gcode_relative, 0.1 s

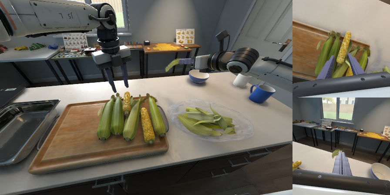R 636 -313 243, 91 24 -33, 24 -97 -7, 0. L 561 20 177, 5 -4 -100, 38 -92 5, 50. Base. Head -12 41. Camera 152 -17 453, 74 -16 -66, -21 -98 0

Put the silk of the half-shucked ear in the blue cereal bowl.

T1 G91 G1 X13.3 Y-25.8 Z-5.9 A-0.7 B0.6 C-4.2 S0.2
T2 G91 G1 X6.7 Y-3.0 Z-4.8 A0.6 B-0.4 C-4.9 S50.5
